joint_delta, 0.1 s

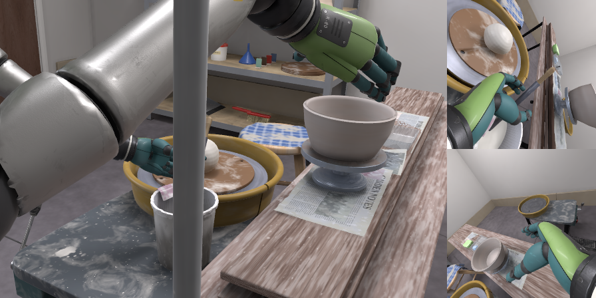R joints 2 25 -5 119 10 -60 92, 564 -253 946, 60 57 -56, 63 -77 -10, 96, tips 15 -12 123, 21 106 124, 4 106 125, -13 107 122, -28 104 102. L joints 14 22 -52 58 68 19 80, 560 126 660, 59 -80 -8, -68 -56 47, 47, tips 15 -16 125, 24 -78 125, 6 -78 125, -10 -41 65, -21 -40 59. Camera 84 -685 1065, 52 77 -37, 84 -55 4

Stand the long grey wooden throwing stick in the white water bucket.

L504510492499495503517509t500505500i500496500m500496500r500500501l500500500
